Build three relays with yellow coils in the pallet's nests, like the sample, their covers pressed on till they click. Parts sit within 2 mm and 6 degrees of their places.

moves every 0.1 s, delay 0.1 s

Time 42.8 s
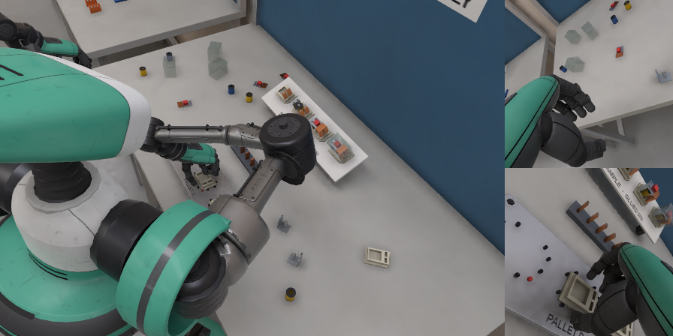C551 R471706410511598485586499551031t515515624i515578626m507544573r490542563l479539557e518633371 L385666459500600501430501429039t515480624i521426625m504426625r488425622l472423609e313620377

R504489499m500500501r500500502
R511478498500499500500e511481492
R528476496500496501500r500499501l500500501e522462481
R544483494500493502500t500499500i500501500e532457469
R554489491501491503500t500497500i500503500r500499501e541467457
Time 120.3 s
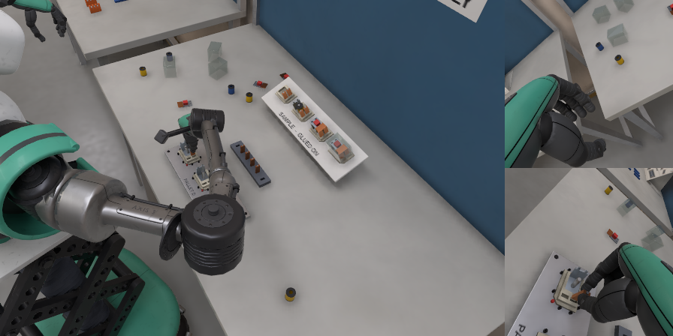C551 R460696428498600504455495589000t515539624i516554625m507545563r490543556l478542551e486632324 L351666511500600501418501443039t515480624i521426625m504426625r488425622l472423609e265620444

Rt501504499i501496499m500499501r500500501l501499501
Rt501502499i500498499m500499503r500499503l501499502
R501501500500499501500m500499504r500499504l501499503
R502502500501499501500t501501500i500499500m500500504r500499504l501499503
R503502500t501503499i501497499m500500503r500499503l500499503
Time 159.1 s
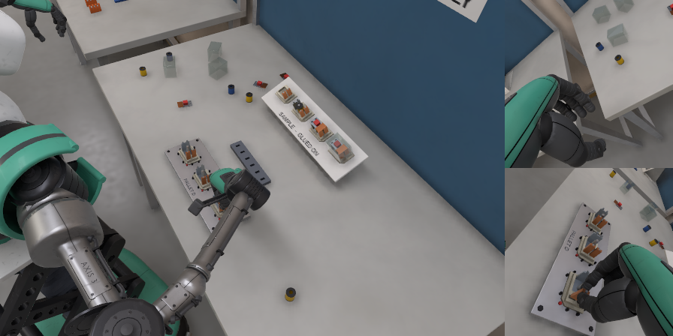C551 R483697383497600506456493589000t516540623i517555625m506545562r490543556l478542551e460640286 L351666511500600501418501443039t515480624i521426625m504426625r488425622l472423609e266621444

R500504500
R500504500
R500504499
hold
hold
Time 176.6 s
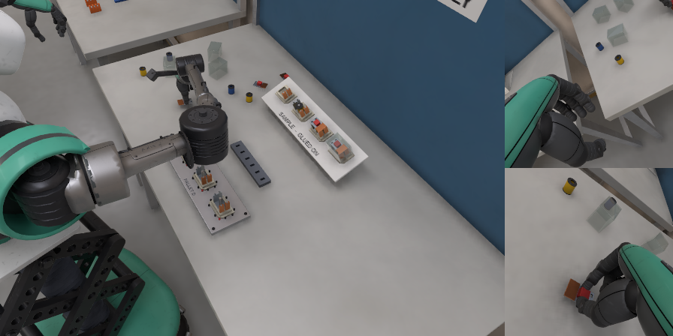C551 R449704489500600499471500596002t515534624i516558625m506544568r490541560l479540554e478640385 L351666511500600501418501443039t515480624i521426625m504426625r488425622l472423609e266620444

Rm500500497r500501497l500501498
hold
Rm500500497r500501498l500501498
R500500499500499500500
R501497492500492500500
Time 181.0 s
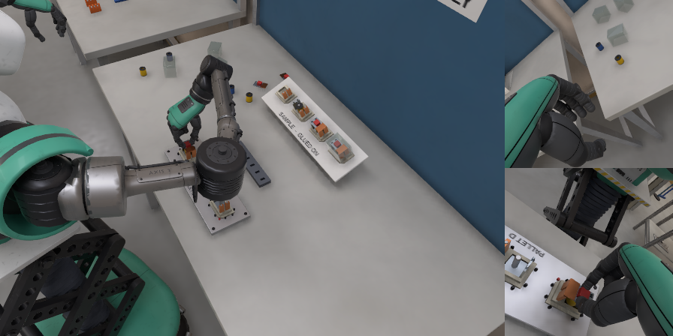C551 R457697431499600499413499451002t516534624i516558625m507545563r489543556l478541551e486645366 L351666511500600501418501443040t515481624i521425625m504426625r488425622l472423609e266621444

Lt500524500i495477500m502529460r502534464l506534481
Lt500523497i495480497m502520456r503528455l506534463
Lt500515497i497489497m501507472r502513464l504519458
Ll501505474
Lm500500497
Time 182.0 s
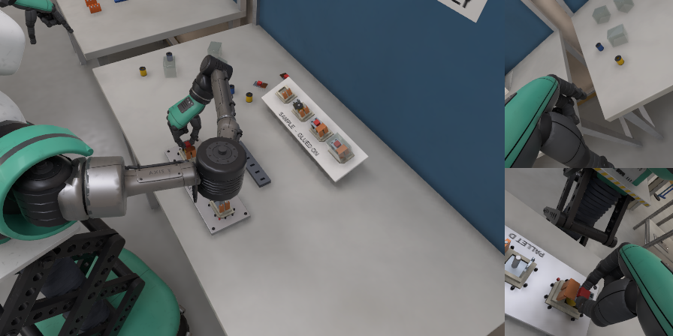C551 R457696431499600499413499451004t516533624i516559625m507545563r489543556l478541551e486645366 L356667513500600501416501446054t515500625i515405626m506456574r490460566l479461560e268622450

R501498500t500498500i500502500 L551502511500509500500t500490500i500510500
R501488499500502500500t500498500i500502500 L553504512500509500500t500495500i500503500
R502477496500506500500t500494500i499507500m500500502r500499501l500499501 L553507512500509500500t500496500i500504500
R509475489500516499500t500495500m500501504r500499502l501498503 L552508512501509500500i500503500
R517481482500525499500m500500505r500498506l501498505e509489461 L553507512501509500500
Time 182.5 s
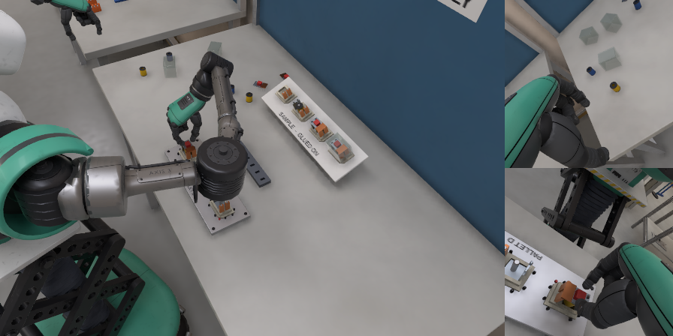C551 R458691430499600499410499456011t515529624i515564625m507545564r490542556l478541551e487642362 L379669518500600500409500458040t515490625i515414626m506456574r490460566l479461560e285636473

R522487477500530500500m500499504r500499504 L554504512501509499500t500496500i500503500
R523490476500530501500m500499503r501498504 L555504512501509499500t501487499i501511499m500500497r500499498l500499498e553518528
R522490477500530500500m500498505r501498503l500500502 L555504511501509500500t500498500i500502500m500501500r500499500l501500500
R521489477500531500500r500499503 L554504510501509500500t500504500i500497500m500500501r500500501
R520490477500531500500l500500502 L555506509501509500500i499494500l500500501
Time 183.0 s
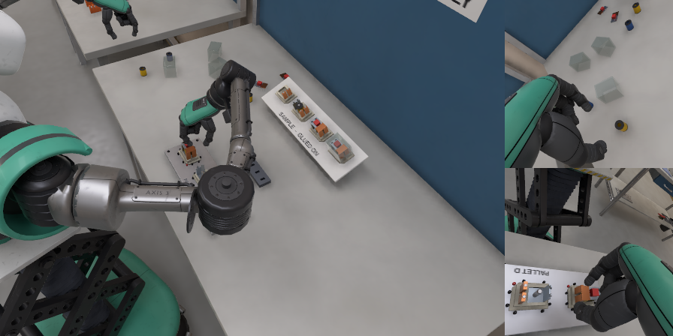C551 R469684418500600499401500511013t515526624i515567626m507543572r490539564l478539557e489639337 L409672525500600499403500475032t515485624i516420626m506457574r490459566l479461559e312646487

R521491477500531500500m500500502 L555507510501509499500
R521491477500530500500r500501501l501500502 L550512510501508499500
R521490476500530500500m499501501r500501501 L540518510501507500500
R520490477500531500500r500501501 L523526506501504500500
R520490478500531500500m500501501r500500501 L509531503
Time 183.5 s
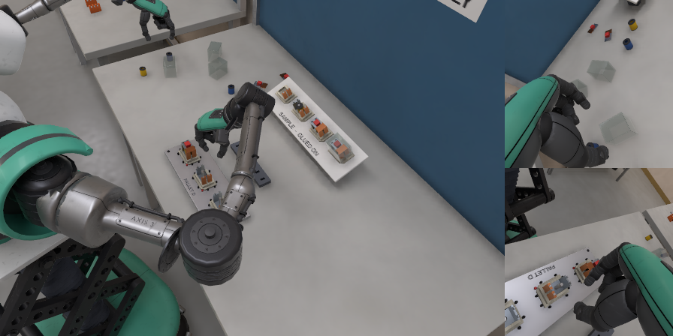C551 R480679407499600499421500561014t515526624i515567626m506543574r490540565l479539559e483636314 L432680529499600499401499488038t515489624i515417625m506456574r490460566l478461560e336649489

R520490478500530500500 L500533501501500499500
R520490478500530500500 L499530500e496509498
R521490478500531499500 L500523500
R521490478500531499500 L500515501
R520492478500530500500e477498473 L500508500
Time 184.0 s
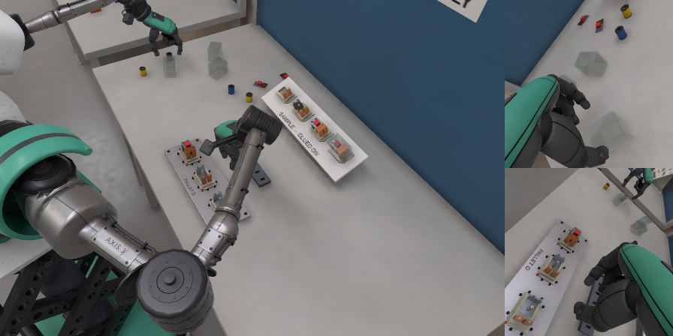C551 R490675397500600500459500591014t515526624i515567626m507544574r490540566l479539559e472632297 L432693529500600500401500488038t515489624i515417625m506456574r490460566l478461560e335654488

R519493477500530500500
R520492477500530500500
R520490477500531500500
R521489477500530500500
R520490479500529499500
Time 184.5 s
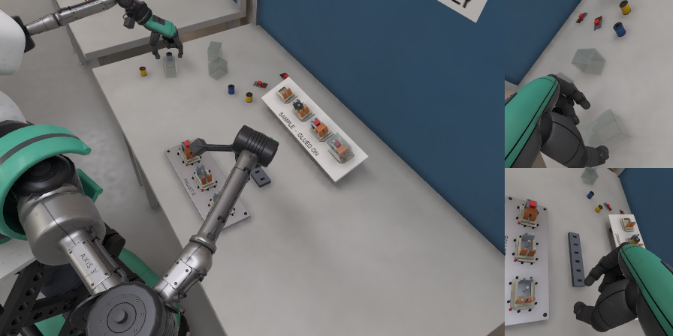C551 R501670385499600500517500599014t515526624i515567626m507544574r490540566l479539559e460631286 L432694529500600500401500488038t515489624i515417625m506456574r490460566l478461560e335654488

R517492482499525500500
R512494487499519500500
R506496493500510500500
hold
hold
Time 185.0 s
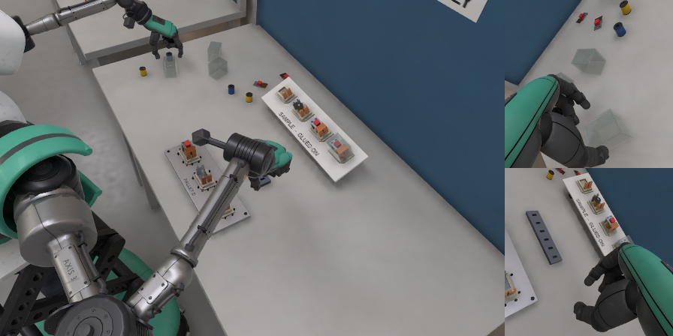C551 R507667379499600500543500590014t515526624i515567626m507544574r490540566l479539559e456629284 L432694529500600500401500488038t515489624i515417625m506456574r490460566l478461560e335654488

R500500500
hold
L499502500
L499507500
L498511499
L498512499
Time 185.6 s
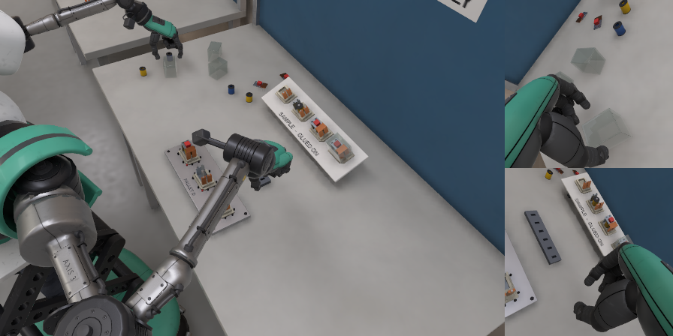C551 R507667379499600500543500590014t515526624i515567626m507544574r490540566l479539559e456629284 L432696529500600500401500488038t515489624i515417625m506456574r490460566l478461560e335655487

L498512499
L499511500
L500509500
hold
L500501499
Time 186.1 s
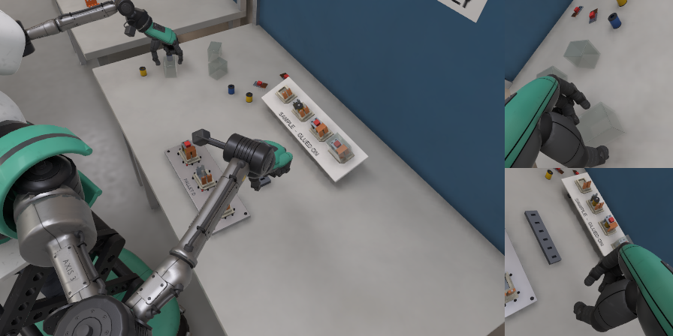C551 R507667379499600500543500590014t515526624i515567626m507544574r490540566l479539559e456629284 L431701529500600500401500488038t515489624i515417625m506456574r490460566l478461560e334657487

hold
Lt500493500i500505500
hold
Li500505500
Lt500496500i500505500
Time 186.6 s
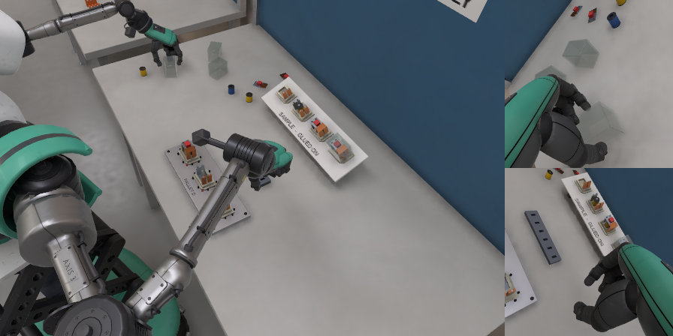C551 R507667379499600500543500590014t515526624i515567626m507544574r490540566l479539559e456629284 L431701529500600500401500488029t515483624i515422625m506456574r490460566l478461560e334657487

Lt500497500i500505500
Lt500497500i500505500
Lt500496500i500505500
Lt500496500i500505500
Lt500499500i500501500
Lt500490498i501511498m500500498r500500498l500500499
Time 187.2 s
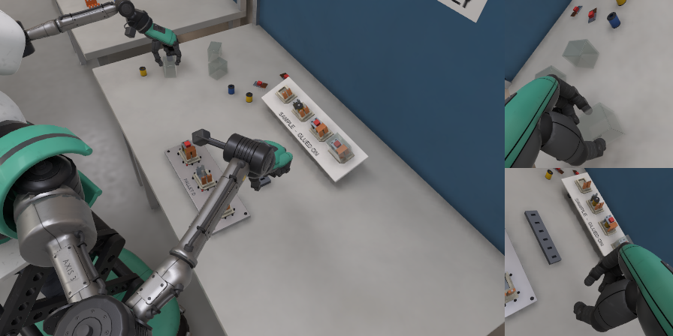C551 R507667379499600500543500590014t515526624i515567626m507544574r490540566l479539559e456629284 L431701529500600500401500488022t515479625i515427626m506456574r490460566l478461559e334657487

Lt502479494i503521494m500500497r500500497l501500497
Lt502472491i504528490m500500497
Li504527491m500500497r500500497l501499497
Lt503472492i504528491m500500497r500500497
L500499501t503472491m500500497r500500497l500500498
Lm500500497r500500497l500500498
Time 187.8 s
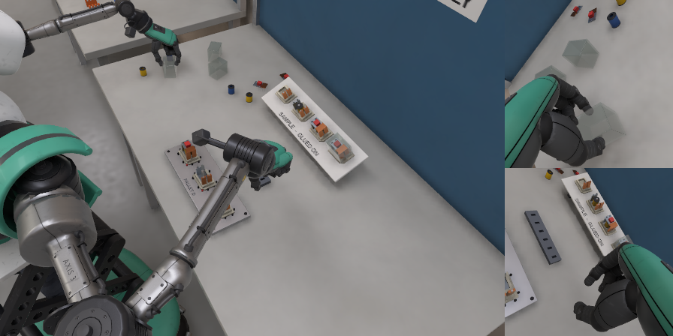C551 R507667379499600500543500590014t515526624i515567626m507544574r490540566l479539559e456629284 L431701529500600500401500488020t515478624i517429625m506456569r490460561l479460555e334657487

L500496500
L500492499m500500497r500499497l500499498
L500486499
L499482500m500500497l500499498
L499484501m500499498r499499498l500499498
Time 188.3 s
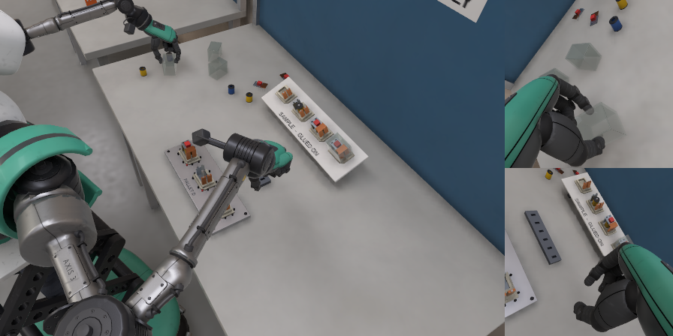C551 R507667379499600500543500590014t515526624i515567626m507544574r490540566l479539559e456629284 L431696529500600500401500488020t515477624i518429625m506456565r490459558l479459552e334655487

hold
L500498500
Lt504472491m500500499r500498499
hold
L501499497
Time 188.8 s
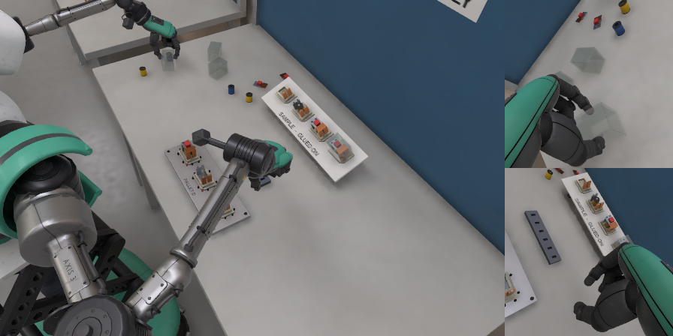C551 R507667379499600500543500590014t515526624i515567626m507544574r490540566l479539559e456629284 L431694529500600500401500488020t516477624i518429625m506455563r490457556l478458551e334655487

L504496485500498500500
L508493470500496500500
L511491456500494500500e489497501
L512491448500494500500
L513491446501493500500
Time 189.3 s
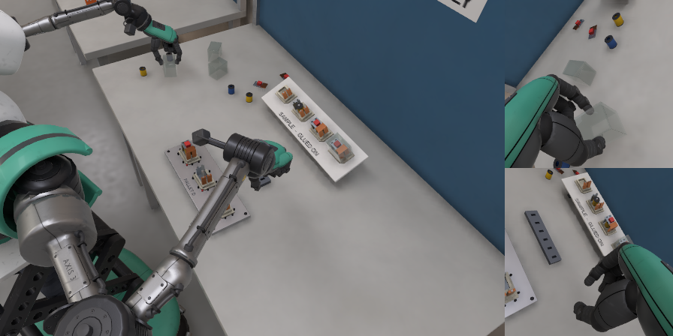C551 R507668379499600500543500590014t515526624i515567626m507544574r490540566l479539559e456629284 L435691513500600500402500481020t516477624i518429625m506455563r490457556l478458551e330654488

L515491446500493500500t505472491
L517490445500492500500
L517489443500492500500
L516489442500492500500
L516490442500493500500
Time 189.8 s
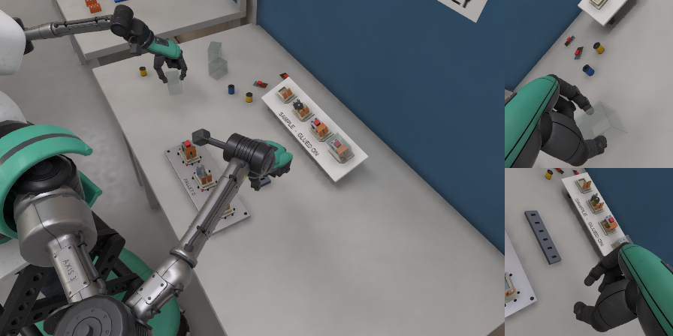C551 R507667379499600500543500590014t515526624i515567626m507544574r490540566l479539559e456629284 L443686485500600501405501468020t518477624i518429625m506455563r490457556l478458551e336655487

L517489443500493500500e532499496
Re501503500 L517488443500492500500e537497494
L516488442500492500500e541497491
L515489442500493500500
L515489443501493500500
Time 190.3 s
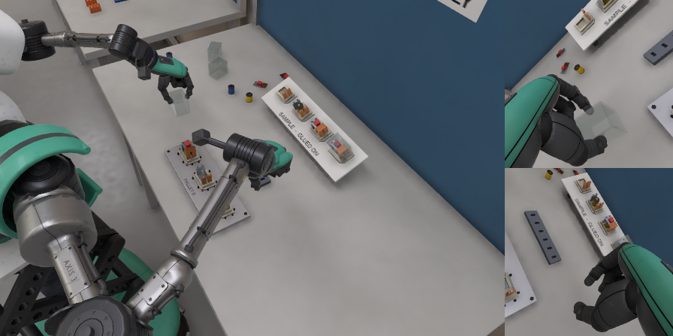C551 R507667379499600500543500590014t515526624i515567626m507544574r490540566l479539559e456630284 L452680453501600502411502454020t518477624i518429625m506455563r490457556l478458551e355655484

L516489445501493500500
L516492446500493500500
L515496449500493500500
L510505464500495500500
L506513483e512502491
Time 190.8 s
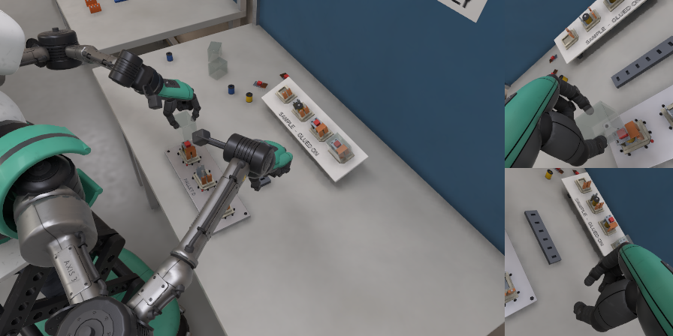C551 R507668379499600500543500590014t515526624i515567626m507544574r490540566l479539559e456630284 L459679430500600503417502445020t518477624i518429625m506455563r490457556l478458551e376654472

L501516497500499500500
L500512501
L499507501
hold
hold
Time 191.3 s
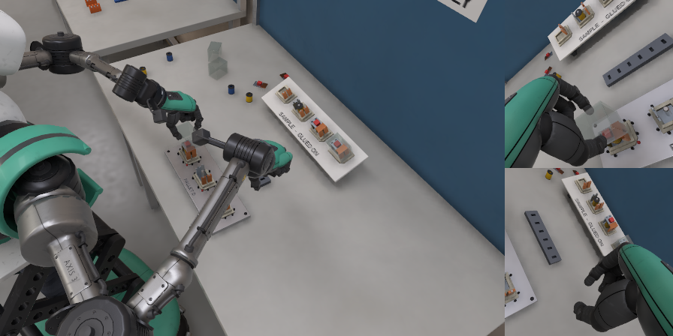C551 R507667379499600500543500590014t515526624i515567626m507544574r490540566l479539559e456631284 L459684430501600503417502445020t518477624i518429625m506455563r490457556l478458551e376656472

hold
Lt501472491
L499500500500501500500
L499500500501502500500
L498500500501503501500
L498500500501504501500
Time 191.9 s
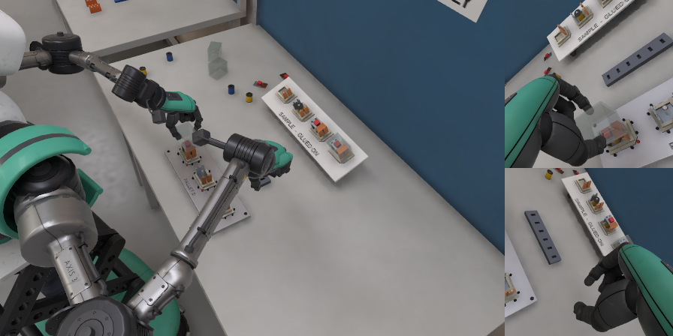C551 R507667379499600500543500590014t515526624i515567626m507544574r490540566l479539559e456631284 L459684430500600504416502447020t517477624i518429625m506455563r490457556l478458551e376656472

L498502501501504501500
L497505501501503500500
L497510500500502500500
L499515499
L500518500
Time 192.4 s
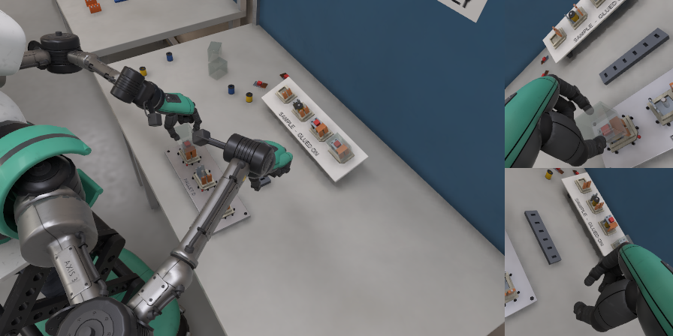C551 R507667379499600500543500590014t515526624i515567626m507544574r490540566l479539559e456631284 L458687430500600504413502451020t517477624i518429625m506455563r490457556l478458551e374657473

L500518501
L500514500
L500507500
hold
hold
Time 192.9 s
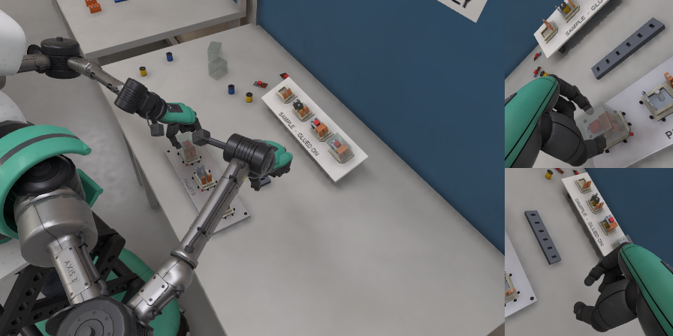C551 R507667379499600500543500590014t515526624i515567626m507544574r490540566l479539559e456631284 L458694430500600504413502451020t517477624i518429625m506455563r490457556l478458551e373660473

hold
L500500500500499500500
L500500500500498500500
L500502499500498500500
L500503500
L500504500t503472491
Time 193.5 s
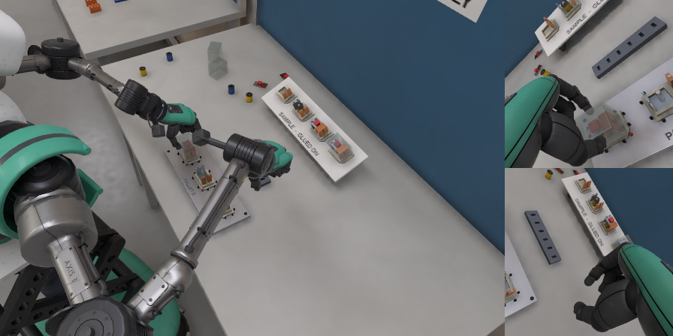C551 R507667379499600500543500590014t515526624i515567626m507544574r490540566l479539559e456631284 L458694430500600504414502449020t517477624i518429625m506455563r490457556l478458551e373661472

L500505500
L500507500
L500510499
L500513500
L501515500e499502499
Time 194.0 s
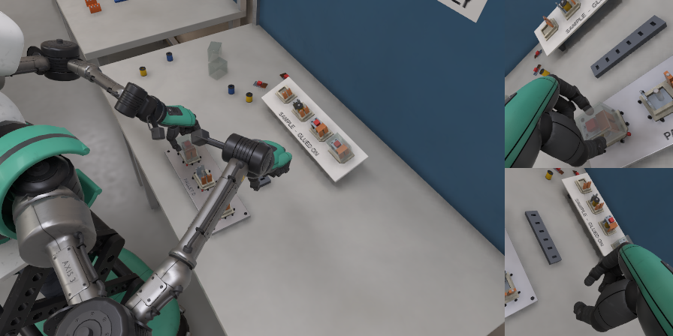C551 R506667379500600500543500590014t515526624i515567626m507544574r490540566l479539559e456630284 L458696430501600505414503449021t517479624i517431625m506455563r490457556l478458551e373661472

Lt501470491
hold
L500502501t502472492i502528490
L500496501500500501500
L500492501
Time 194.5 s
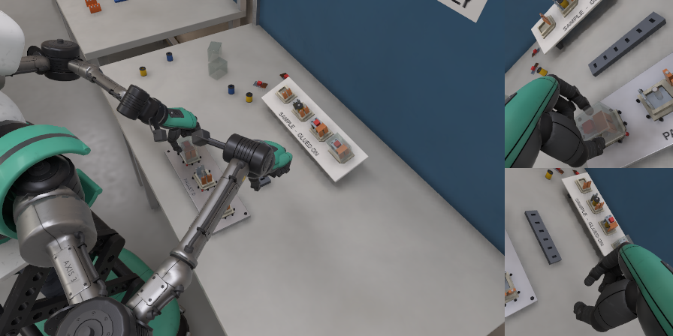C551 R507668379499600500543500590014t515526624i515567626m507544574r490540566l479539559e456630284 L458697430499600504414501448021t516478624i516429625m506455563r490457556l478458551e373661472

L500490501
L500492501
hold
hold
hold
L501499498500501503500
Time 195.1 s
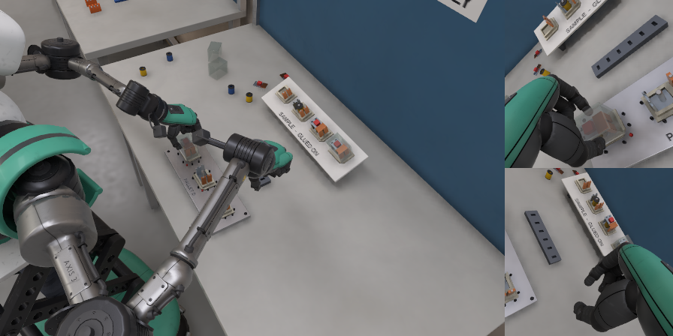C551 R507667379499600500543500590014t515526624i515567626m507544574r490540566l479539559e456630284 L458695430499600504414502449021t516478624i516429625m506455563r490457556l478458551e373660472

L502499497499501505500
L501500497499501504500
L500503499
L499504500
L499504500
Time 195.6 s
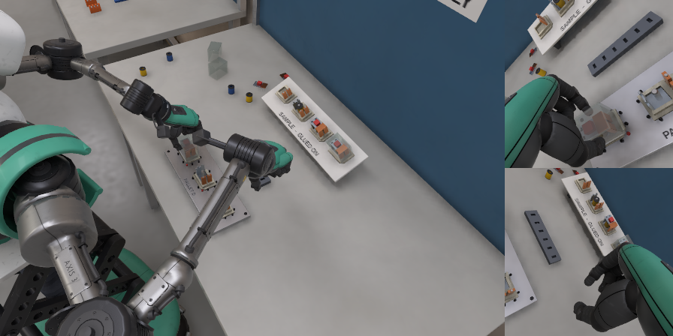C551 R507667379499600500543500590014t515526624i515567626m507544574r490540566l479539559e456630284 L459696430495600503414497450021t516478624i515429625m506455563r490457556l478458551e375660471

L499504499
L499504499
hold
hold
hold
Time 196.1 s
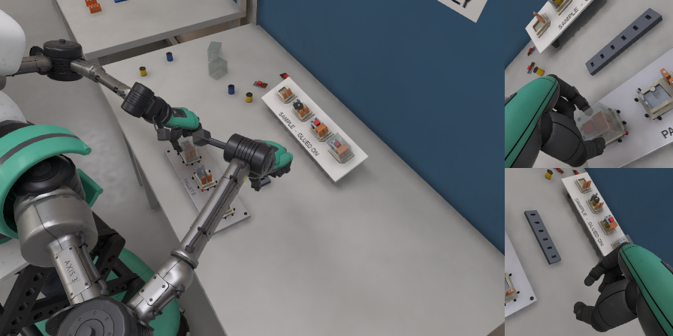C551 R507667379499600500543500590014t515526624i515567626m507544574r490540566l479539559e456630284 L459697430495600503414497450020t516478624i515429625m506455563r490457556l478458551e374661471

Lt501486497i502515496
L500500499t500501500i500501500
Li500499500
Lt500501500i500499500
Lt500502500i500499500
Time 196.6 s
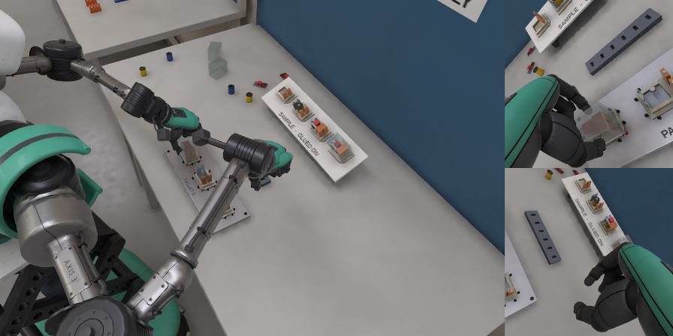C551 R507667379499600500543500590014t515526624i515567626m507544574r490540566l479539559e456630284 L459697429495600503414497450024t515480624i515426625m506455563r490457556l478458551e374661471

Lt500503500i500499500
L500499500t500508500i500492500m500501504r500502504l500501503
Li500491500m500501506
Li500495500m500499507r500502507l501502506
Lt500501500m500500506l500501503
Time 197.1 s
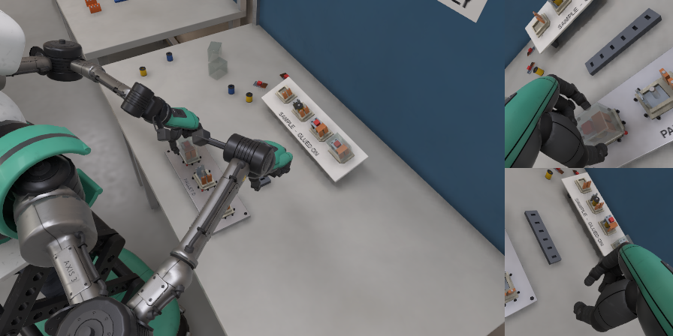C551 R507667379499600500543500590014t515526624i515567626m507544574r490540566l479539559e456630284 L459697429495600503414497450035t515487624i515418626m506456569r490459561l478460556e374661471

Lm500500505l500500503
Li500501500m500501504r500500502l500500502
L500492500r500500502
L500479501r500500502
L495472510r500500502l501500501
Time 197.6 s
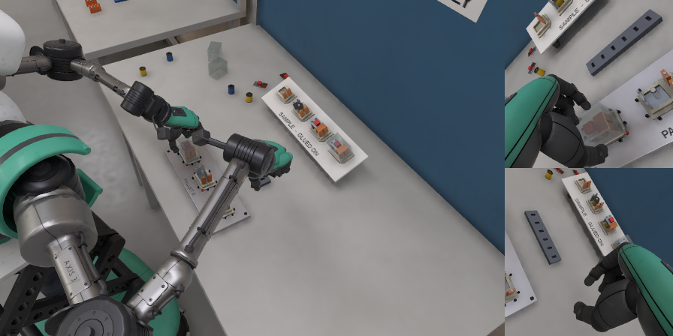C551 R507667379499600500543500590014t515526624i515567626m507544574r490540566l479539559e456630284 L459694430495600503414497450034t515487624i515419626m506457574r490459565l478460558e375659471

L487476527e482488518
L479487542500499499500t500495500i500505500l500501501e467493525
L474497547l500501501e458498525
L472504548499499499500i500505500e453502522
L473504550t500496500i500504500e452500519
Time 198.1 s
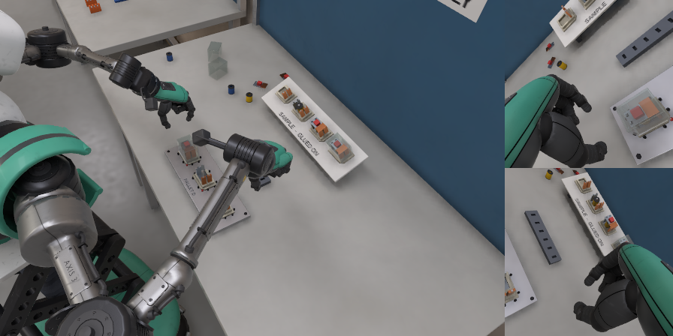C551 R507667379499600500543500590014t515526624i515567626m507544574r490540566l479539559e456630284 L449688448496600503414498449027t515483624i515424626m506457574r490460566l479461560e359657482

L474503550499498500500t500501500i500501500e453498515
L474502549t500494500i500508499m500500499r500500499l500500499e454497512
L474503549500499499500t500499500i500502500m500500501r500501500l501500500e454496509
L473505550500499499500t500494499i500507499m500499500r500500499e454496506
L473504551499498499500t499500500i500498500m500500501r500500501e456494503
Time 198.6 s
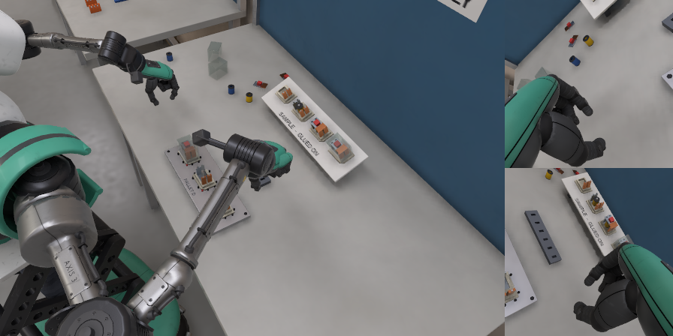C551 R507668379499600500543500590014t515526624i515567626m507544574r490540566l479539559e456631284 L436690473497600502415499447021t515479624i515430625m506457574r490460566l479461559e335655487

L473503550t500501500
L473503551
L473503553500499499500
L473503555
L473504554499498499500r500500499
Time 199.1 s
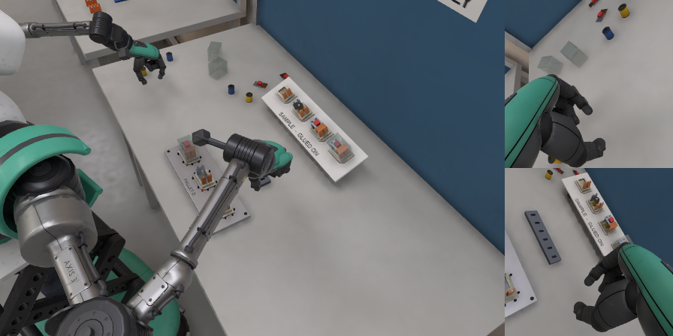C551 R507667379499600500543500590014t515526624i515567626m507544574r490540566l479539559e456630284 L422692500499600501416500445022t515480624i515428625m506457575r490460567l479461560e316652486

L473504552
L473503551500499499500
L476505546500499499500e486493497
L481512535
L487516522
